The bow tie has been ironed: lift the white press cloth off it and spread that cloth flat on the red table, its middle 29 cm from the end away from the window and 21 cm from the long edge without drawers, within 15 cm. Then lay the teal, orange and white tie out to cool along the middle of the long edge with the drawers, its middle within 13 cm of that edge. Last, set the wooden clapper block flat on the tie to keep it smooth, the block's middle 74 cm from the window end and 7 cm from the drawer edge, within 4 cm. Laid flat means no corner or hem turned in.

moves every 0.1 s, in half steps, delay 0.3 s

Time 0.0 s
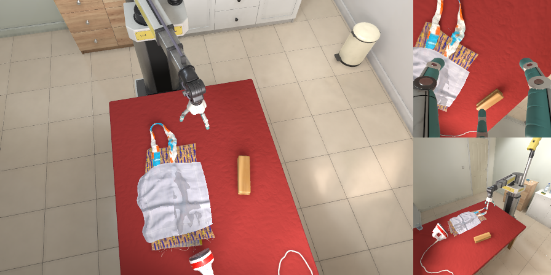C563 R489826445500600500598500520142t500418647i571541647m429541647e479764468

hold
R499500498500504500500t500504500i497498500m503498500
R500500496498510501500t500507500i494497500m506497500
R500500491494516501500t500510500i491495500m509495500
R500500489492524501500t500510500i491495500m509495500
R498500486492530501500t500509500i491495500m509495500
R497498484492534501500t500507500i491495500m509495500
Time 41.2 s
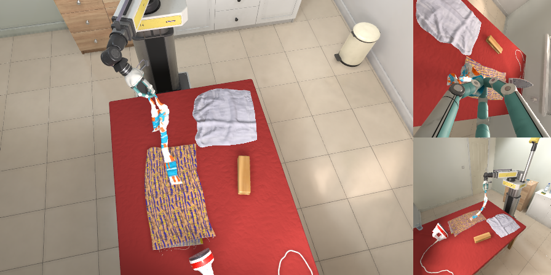C563 R435790456562573470495466406000t500495648i506506648m492506647e402746499

R493490459495538494500
R491488460493538494500
R487488462494538496500
R483488462494540496500
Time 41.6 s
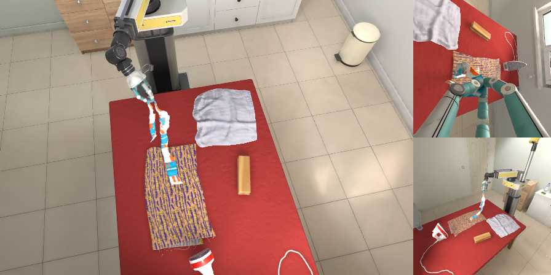C563 R435788447554569452468464412000t500495648i506506648m493506647e405746502

R477488460494540496500
R475488463492538497500
R469488466492538497500
R468486468492538497500
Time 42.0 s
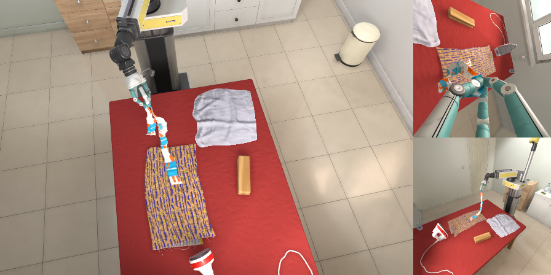C563 R431786439540566436444462426000t500495648i506506648m493506647e409746503

R466486469492540497500
R463484473490538498500
R461482476488538499500
R459480481487538499500
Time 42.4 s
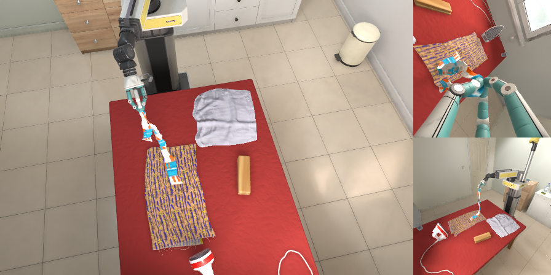C563 R425783431523561425426461445000t500495648i506506648m493507647e412746503

R458478484487538499500
R457474487485538500500
R457472487483536501500
R456466491481534502500
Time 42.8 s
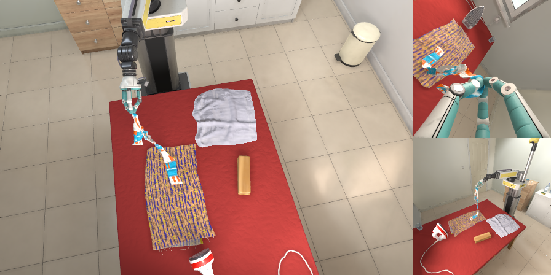C563 R416780427502555417414458470000t500495648i506506648m493507647e416746503

R455460494477534504500
R453456499476534506500
R455454503475532509500
R457452506476532511500
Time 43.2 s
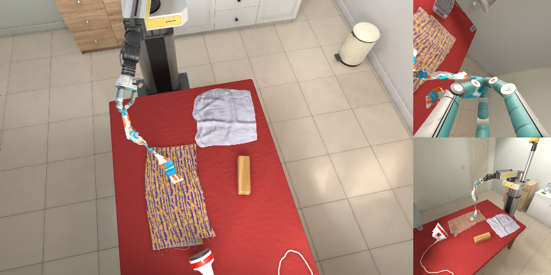C563 R406773424481545413411455497000t500495648i506506648m493507647e418746503

R458452508478532510500
R456450513478532510500
R456448520479532512500
R461448526478532514500
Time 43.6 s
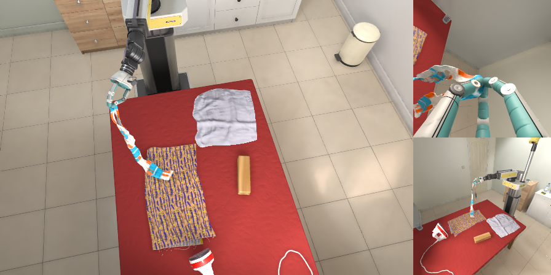C563 R397764425459529413416452524000t500495648i506506648m494507646e421746504

R465448529479532516500
R467450535481532517500
R471450537481532517500
R475454542483534516500
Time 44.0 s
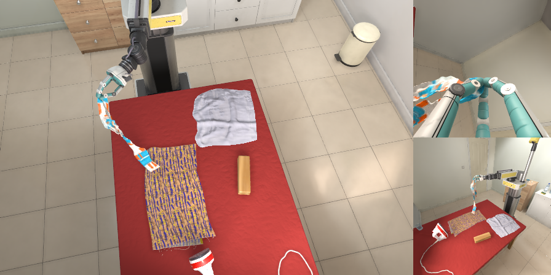C563 R388753430439512422428450548000t500496648i506506648m493507646e424746503

R477458546488534517500
R480460548488534517500
R483460549490534516500
R488462547490534516500
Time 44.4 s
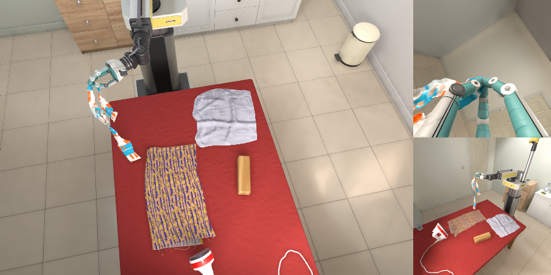C563 R382744437424498434444450566000t500496648i506506648m493507646e427746502

R494466545491532515500
R499470542493528514500
R502476539496524511500
R504480533498522510500
